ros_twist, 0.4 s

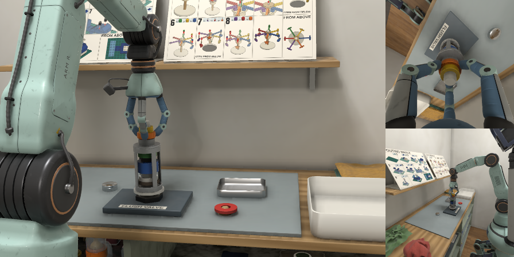R 437 2 204, 0 0 -100, 97 23 0, 38, tips 0 -26 146, 23 15 146, -24 13 146. Base. Camera -663 -463 450, 94 29 -20, 29 -96 -3

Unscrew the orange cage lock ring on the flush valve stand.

twist: {linear: {x: -0.001, y: 0.000, z: 0.001}, angular: {x: 0.01, y: 0.01, z: 2.05}}
gripper: {position: 0.023}
thumb: {thumb_x: 0.000, thumb_y: 0.000, thumb_z: 0.000}
index: {index_x: 0.000, index_y: 0.000, index_z: 0.000}
middle: {middle_x: 0.000, middle_y: 0.000, middle_z: 0.000}
cmd_vel: {linear: {x: 0.000, y: 0.000}, angular: {z: 0.000}}
